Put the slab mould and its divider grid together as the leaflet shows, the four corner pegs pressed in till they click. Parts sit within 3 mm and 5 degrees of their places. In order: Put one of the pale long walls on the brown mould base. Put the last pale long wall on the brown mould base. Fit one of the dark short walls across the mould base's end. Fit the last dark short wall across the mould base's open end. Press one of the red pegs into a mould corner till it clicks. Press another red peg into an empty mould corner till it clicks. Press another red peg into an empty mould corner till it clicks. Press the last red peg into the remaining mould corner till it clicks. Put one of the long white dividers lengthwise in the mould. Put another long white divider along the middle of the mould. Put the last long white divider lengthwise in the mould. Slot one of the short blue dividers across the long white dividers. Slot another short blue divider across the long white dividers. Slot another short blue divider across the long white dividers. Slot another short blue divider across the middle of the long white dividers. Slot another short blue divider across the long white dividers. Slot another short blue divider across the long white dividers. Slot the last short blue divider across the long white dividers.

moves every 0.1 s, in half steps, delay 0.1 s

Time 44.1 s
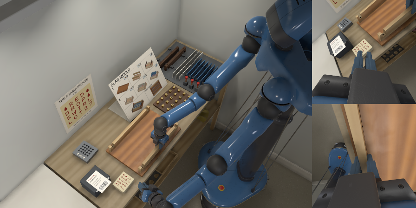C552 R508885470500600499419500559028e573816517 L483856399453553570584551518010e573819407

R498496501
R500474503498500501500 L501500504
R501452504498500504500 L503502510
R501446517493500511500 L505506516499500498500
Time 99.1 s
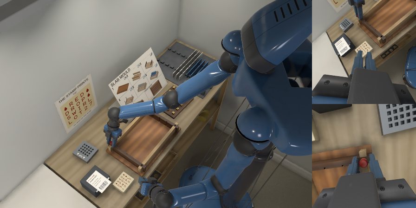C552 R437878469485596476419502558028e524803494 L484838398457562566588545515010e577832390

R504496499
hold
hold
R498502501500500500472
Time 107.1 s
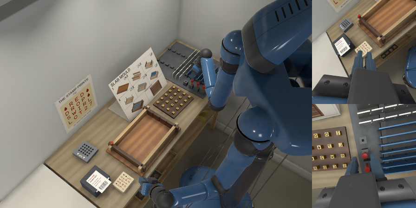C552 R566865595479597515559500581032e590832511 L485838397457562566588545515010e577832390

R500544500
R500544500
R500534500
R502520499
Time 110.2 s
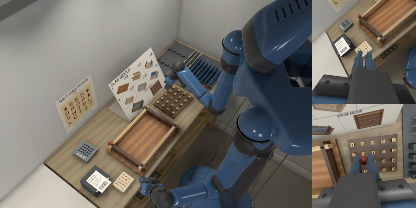C552 R516857558479596516559500581018e587832505 L485838398457562566588545515010e577832390

R412498435
R413498434
R420500438
R429502447
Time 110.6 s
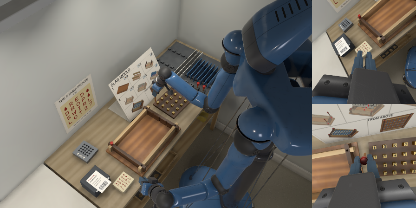C552 R497856544479596516559500581018e577831508 L485838398457562566588545515010e577832390

R450510463
R473518478
R490516490
R499506498
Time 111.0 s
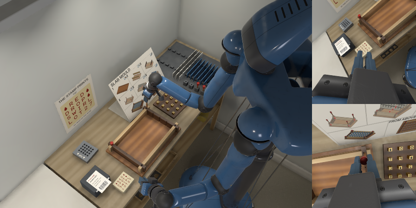C552 R488859537479596516559500581018e573830507 L485838397457562566588545515010e577832390

R501502502
hold
hold
hold
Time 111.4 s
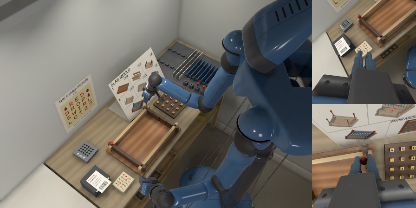C552 R488860537478596515559500581018e573831507 L485838397457562566588545515010e577832390

R500502500
R500504500498500501500
R501506502
R501506502
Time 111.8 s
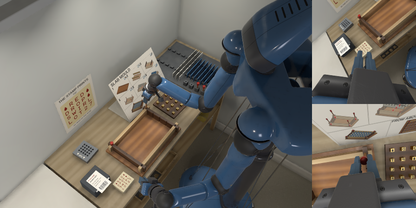C552 R488861537478596515559501581018e573831507 L485838397457562566588545515010e577832390

R500506500
R500506500
R500506500
R502508499
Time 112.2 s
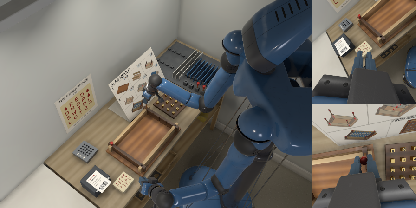C552 R488862537478596515559501581018e574831507 L485838397457562566588545515010e577832390

hold
hold
hold
R500512500501500502500
R500524500
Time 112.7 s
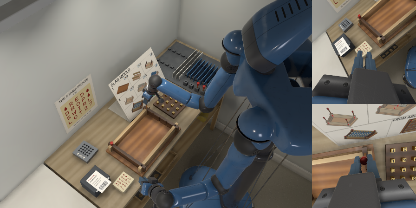C552 R488863537478596515559501581018e574831507 L485838398457562566588545515010e577832390

R500524500
R500516500500500503500
R501514502
R501512502
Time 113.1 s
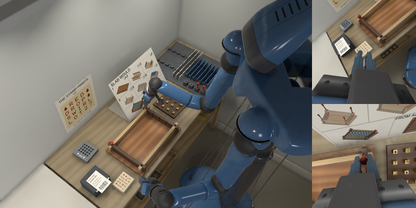C552 R488868537476596515559502581018e576831507 L485838397457562566588545515010e577832390

R500516500
R500520500
R500522500
R503532500
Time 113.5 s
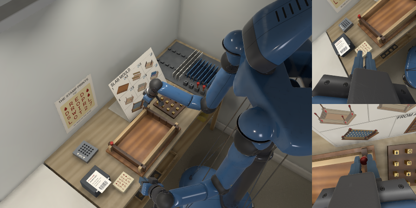C552 R487870537476596516559502581018e577831506 L485838397457562566588545515010e577832390

R503540500
R501542502
R501538502
R503532500
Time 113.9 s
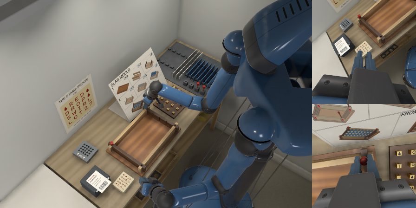C552 R488876537475596515559502581018e578831506 L485838397457562566588545515010e577832390

hold
R503512500
hold
hold
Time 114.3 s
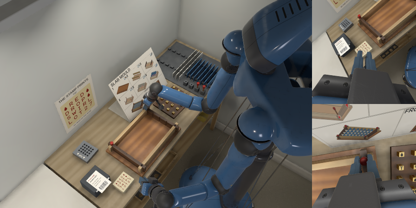C552 R488878537475596515559502581018e578832506 L485838397457562566588545515010e577832390

R500502500
R500498500
R500496500
hold
hold
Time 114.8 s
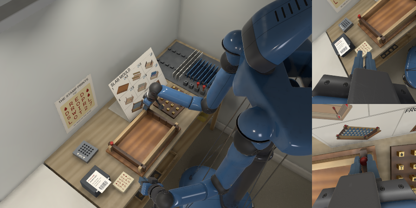C552 R488878537476596515559502581018e578832506 L485838398457562566588545515010e577832390

R500496500502500499514
hold
hold
hold
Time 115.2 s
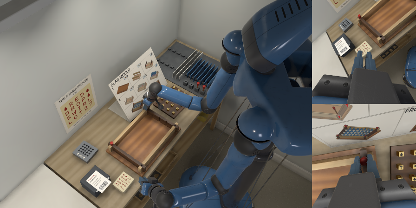C552 R488878537477596515559501581018e577831506 L485838397457562566588545515010e577832390

hold
hold
R503496500
R501474502
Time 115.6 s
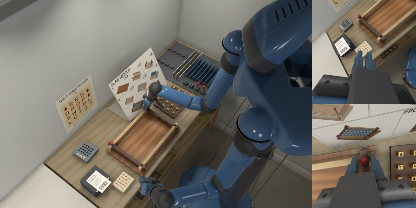C552 R488877537477596516559501581032e578831506 L485838397457562566588545515010e577832390

R503452503
R517440509
R537442521
R564462538
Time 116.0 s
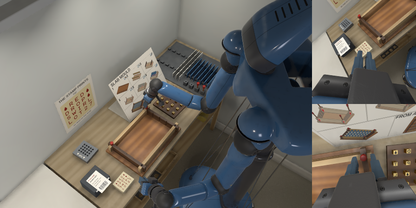C552 R490866539477596515559501581032e578832506 L485838397457562566588545515010e577832390

R584486551
R593498556
R595498557
R595498557
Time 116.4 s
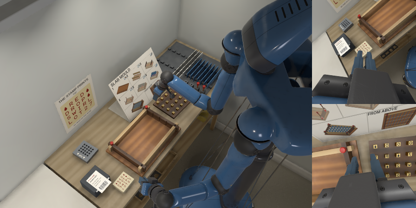C552 R509863549477596515559502581032e590832503 L485838398457562566588545515010e577832390

R593498556
R593498556
R595498557500500497500
R595498557
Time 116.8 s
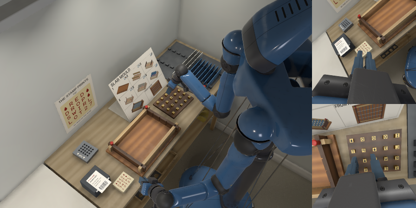C552 R527862560476596515559502581032e595832498 L485838397457562566588545515010e577832390

R593498559
R593500559
R595498557
R595498557
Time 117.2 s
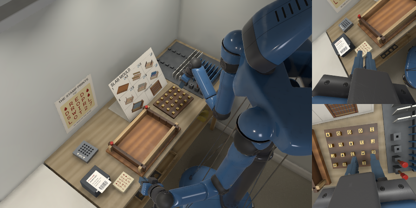C552 R551862574477596515559502581032e593832496 L485838397457562566588545515010e577832390

R592500557502502496500
R585502552
R572508545
R545516528
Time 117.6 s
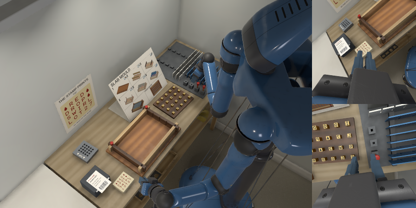C552 R569861584478596516559501581032e591832500 L485838397457562566588545515010e577832390

R521518514
R508512504
R501504502
hold
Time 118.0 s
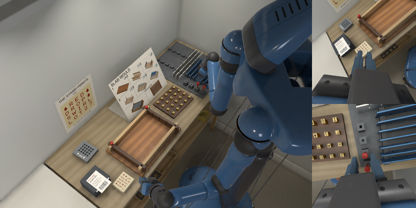C552 R575865588478596516559500581032e591832503 L485838398457562566588545515010e577832390

hold
R501518502
R501534502
R500542500
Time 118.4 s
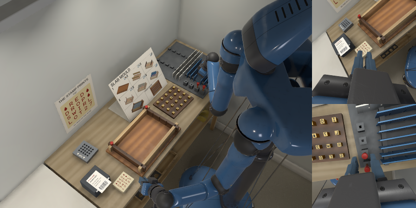C552 R575867588479596516559500580032e591832502 L485838398457562566588545515010e577832390

R500544500
R500534500
R500522500
hold
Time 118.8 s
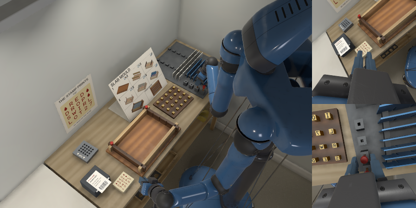C552 R575876588479596516559500581032e591832500 L485838397457562566588545515010e577832390

hold
hold
R500500500500500500468
hold
hold
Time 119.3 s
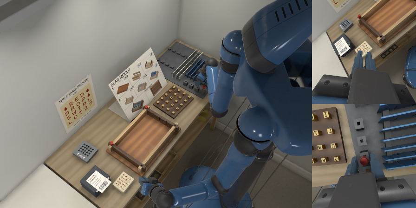C552 R575877588479596516559500581032e591832500 L485838397457562566588545515010e577832390

hold
hold
hold
R500488500
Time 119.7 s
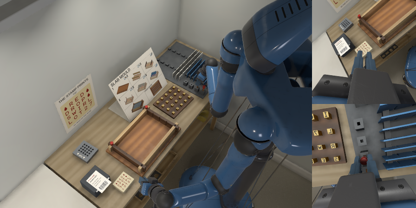C552 R575877588479596516559500581018e591832500 L485838398457562566588545515010e577832390

R500468500
R499444498
R495422497
R476426483
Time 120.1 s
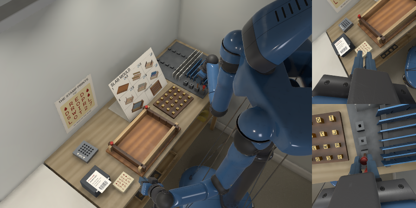C552 R575865588479596516559500580018e591832502 L485838398457562566588545515010e577832390

R448452464
R427476451
R417490444
R413498439
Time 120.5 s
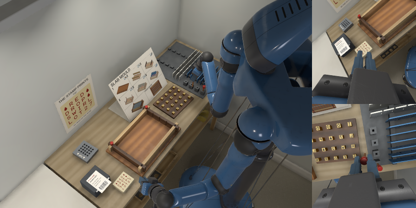C552 R560858578479597516559499580018e592832498 L485838398457562566588545515010e577832390

R413498439
R413500439
R411500440
R411500440
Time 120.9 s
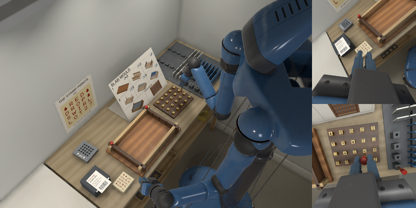C552 R543857567479596516560499580018e595832496 L485838397457562566588545515010e577832390

R413498439
R415498435
R417498431
R420500426
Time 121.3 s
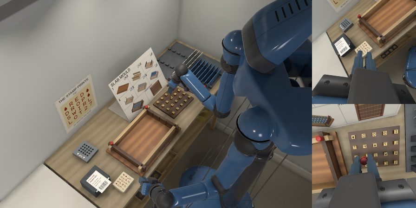C552 R521857551479596516559499580018e594832500 L485838398457562566588545515010e577832390

R426500421
R432498419
R437498415
R443498410
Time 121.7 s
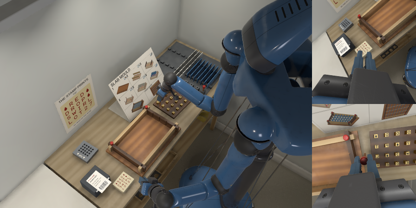C552 R506857533479596516560499580018e588832503 L485838398457562566588545515010e577832390

R448500406
R455500403
R461498400
R467498398
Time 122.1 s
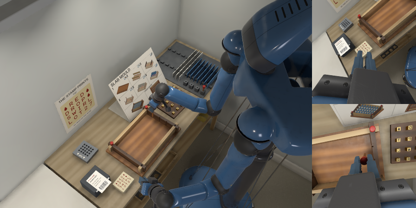C552 R497857515479596516560499580018e583832503 L485838398457562566588545515010e577832390

R473498396
R479500394
R485500394
R486498393
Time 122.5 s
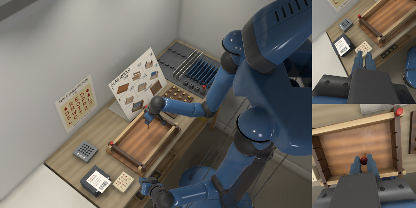C552 R491856492479596516560499580018e576831499 L485838398457562566588545515010e577832390

R485498394
R485500394
R486500393
R486498393
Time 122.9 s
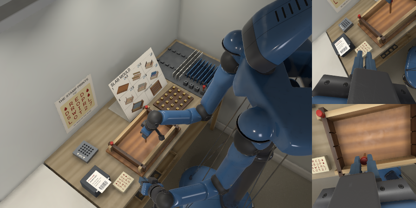C552 R487856465479596516559499580018e566828490 L485838397457562566588545515010e577832390

R487498395
R487498400
R489502409
R492508429
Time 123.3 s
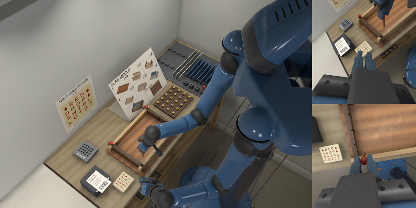C552 R484856443479596516559499580018e558823478 L485838397457562566588545515010e577832390

R495516458
R498516481
R499510496
R500504500498500501500
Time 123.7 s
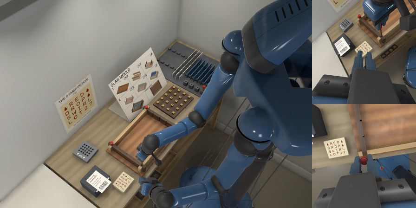C552 R483859437479596516559500581018e557821476 L485838397457562566588545515010e577832390

hold
hold
hold
R497502500
R497504500500500503500
